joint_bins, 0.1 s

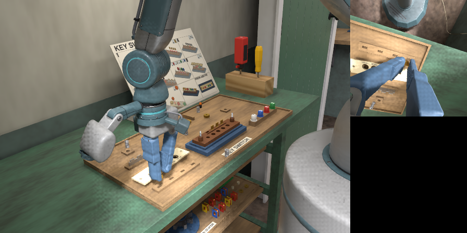R joints -47 32 128 2 20 22, 317 307 50, -1 1 -100, -39 92 1, 10. Torso joints 219. Camera -243 485 442, 85 -35 -40, -41 -91 -6

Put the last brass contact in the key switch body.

138 124 130 128 130 118 19 128
